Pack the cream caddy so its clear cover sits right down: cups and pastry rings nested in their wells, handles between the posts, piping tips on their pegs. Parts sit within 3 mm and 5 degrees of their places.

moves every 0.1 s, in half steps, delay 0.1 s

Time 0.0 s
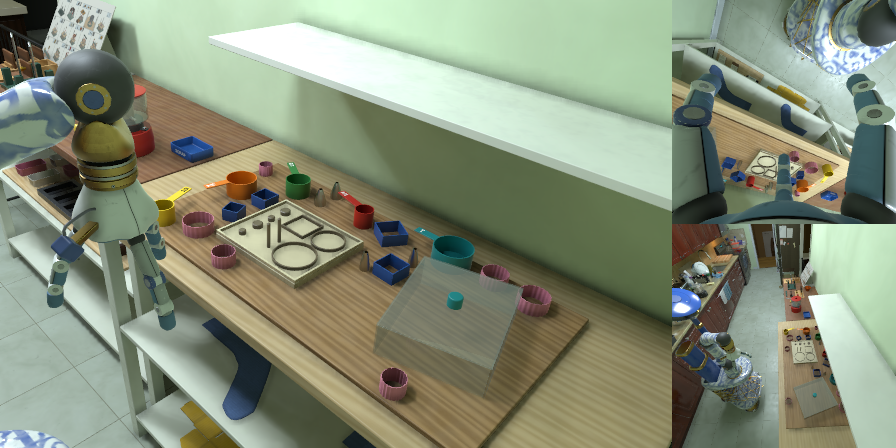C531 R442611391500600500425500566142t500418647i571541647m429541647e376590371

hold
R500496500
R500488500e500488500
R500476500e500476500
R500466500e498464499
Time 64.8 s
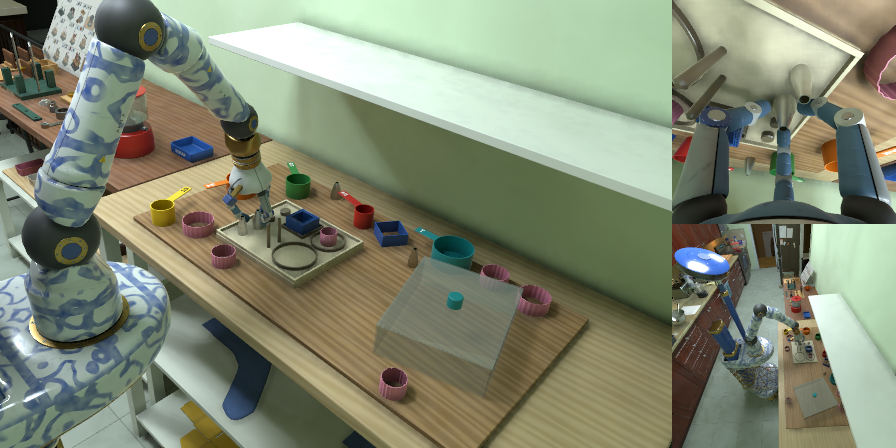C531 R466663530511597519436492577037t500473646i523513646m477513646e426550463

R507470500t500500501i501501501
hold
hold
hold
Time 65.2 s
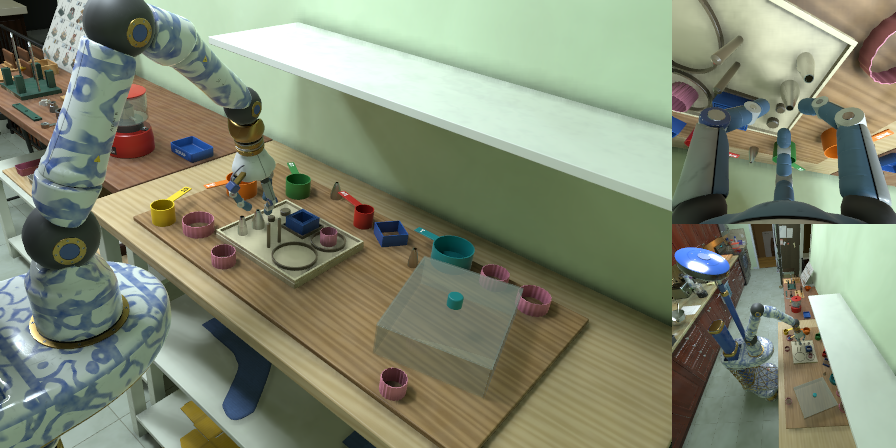C531 R467658530511597519436493576039t500473647i524514647m476514646e425549462

R500498500
R503498499t500497500i501501500m498501500
R510492499t500492500i506504500m493504500
R521484496t500487500i511507500m488507501
R543474496503500499500t500484500i515508500m485508501
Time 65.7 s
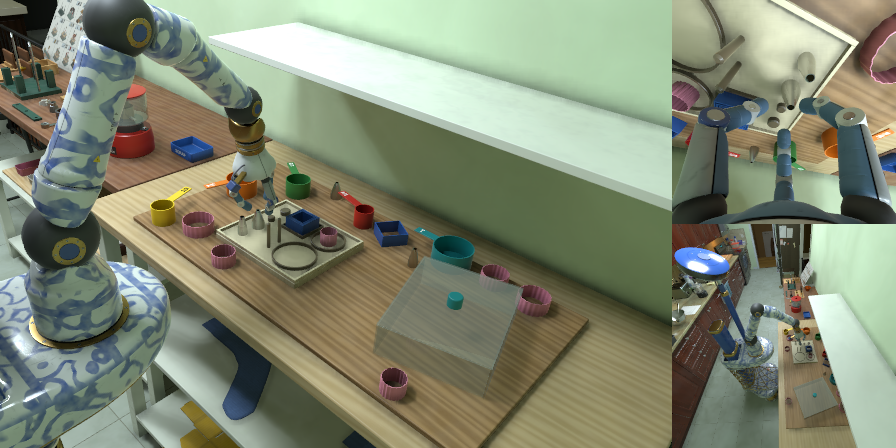C531 R468657530511597519436492576048t500467647i527516647m473516646e426549461

R564472495504498498500t500483500i515509500m485509500
R586478497504498493500
R600488498506498490500
R607498498507498488500
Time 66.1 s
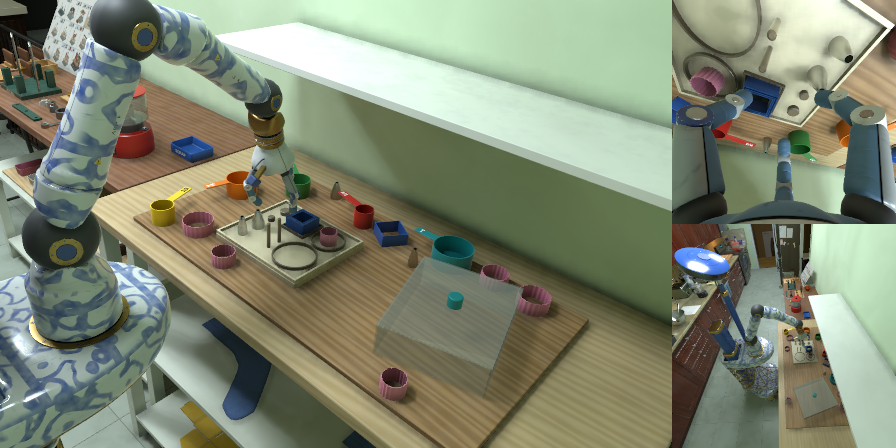C531 R483652529514597522435492575084t500449647i543525647m457525647e432551460

R609506499507496488500
R607512502507496488500
R607516502507496488500
R607518502508498486500
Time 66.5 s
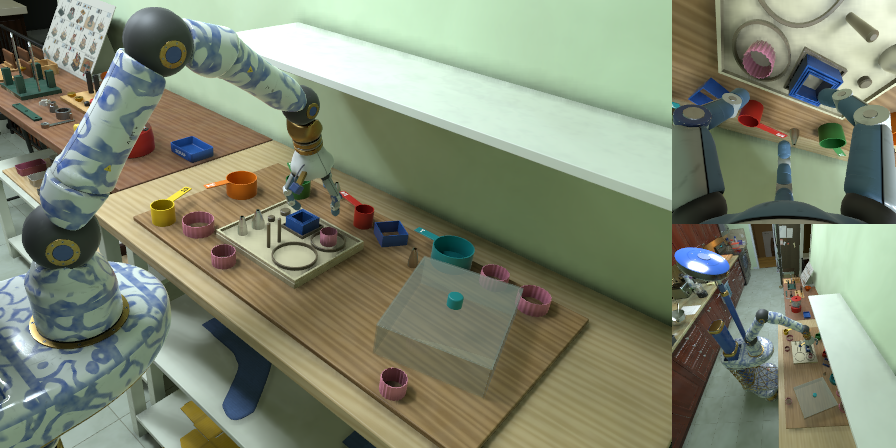C531 R506653529520594527432494573086t500448647i544526647m456526647e443558461

R604520503507498488500
R603520504505498489500
R601520503505498489500
R588518502505498491500
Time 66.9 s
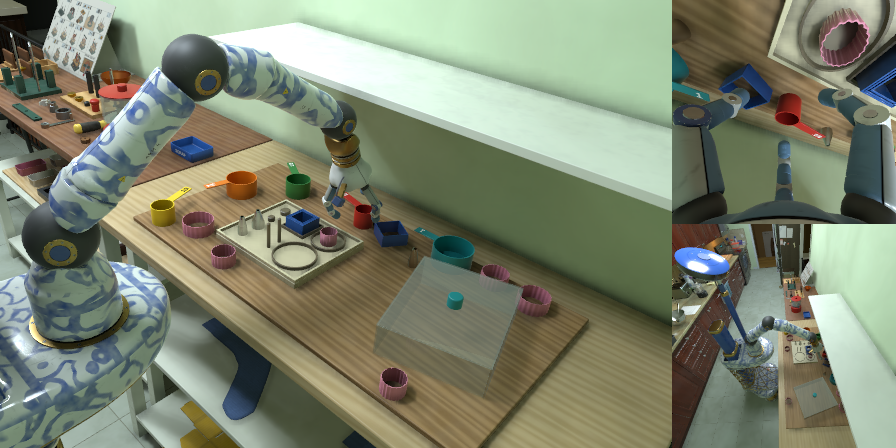C531 R528657529526591531430496571087t500448647i544526647m456526647e456568463

R569514502
R547510503502500497500
R528506503
R513502501
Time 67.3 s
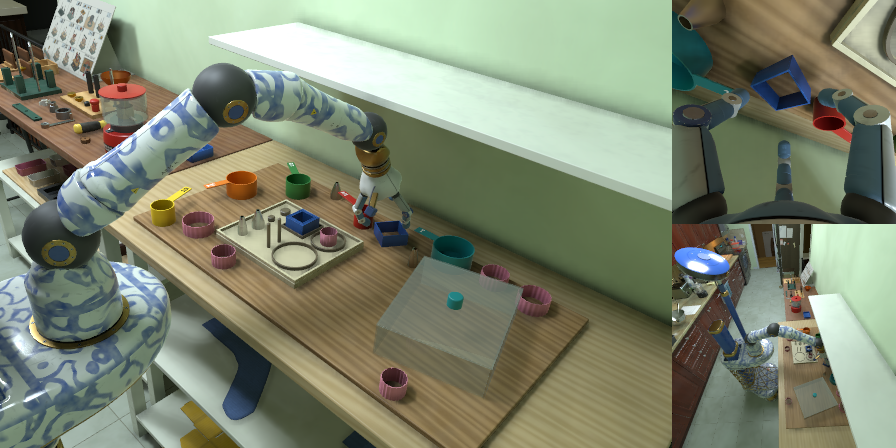C531 R541660530529590533429497571087t500448647i544526647m456526647e462575463

hold
hold
hold
hold
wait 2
